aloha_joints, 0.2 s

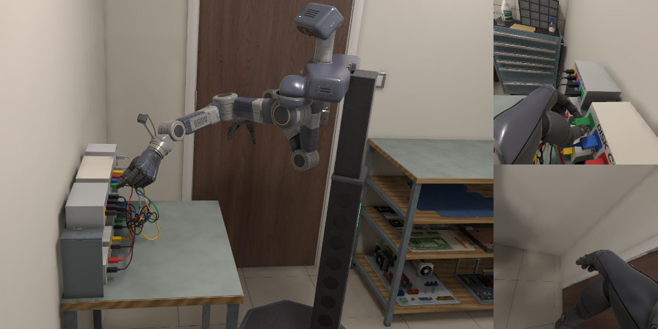R joints 27 5 -3 128 15 -98 -17, 391 -278 133, 0 0 -100, 100 0 0, 96, tips 15 -12 123, 21 106 124, 4 106 125, -13 107 122, -28 104 102. L joints -22 80 96 92 85 27 -99, 506 555 219, 63 42 -66, 56 -83 0, 3, tips 19 -34 125, 17 -61 125, 7 -45 63, -10 -43 56, -22 -42 51. Torso joints 662. Base. Camera -224 1760 834, 26 -90 -36, -95 -30 8
[-0.392, 1.396, 1.680, 1.605, 1.481, 0.468, -1.735, 0.03, 0.019, -0.034, 0.125, 0.017, -0.061, 0.125, 0.007, -0.045, 0.063, -0.010, -0.043, 0.056, -0.022, -0.042, 0.051, 0.471, 0.082, -0.058, 2.241, 0.254, -1.710, -0.296, 1.00, 0.015, -0.012, 0.123, 0.021, 0.106, 0.124, 0.004, 0.106, 0.125, -0.013, 0.107, 0.122, -0.028, 0.104, 0.102, 0.662, 0.000, 0.000, 0.000]

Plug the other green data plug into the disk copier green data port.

[-0.395, 1.395, 1.678, 1.610, 1.473, 0.476, -1.725, 0.00, 0.020, -0.070, 0.107, 0.022, -0.028, 0.107, 0.007, -0.045, 0.063, -0.010, -0.042, 0.056, -0.022, -0.042, 0.052, 0.472, 0.081, -0.057, 2.242, 0.255, -1.711, -0.298, 1.00, 0.015, -0.012, 0.123, 0.021, 0.106, 0.124, 0.004, 0.106, 0.125, -0.013, 0.107, 0.122, -0.028, 0.104, 0.102, 0.662, 0.000, 0.000, 0.000]
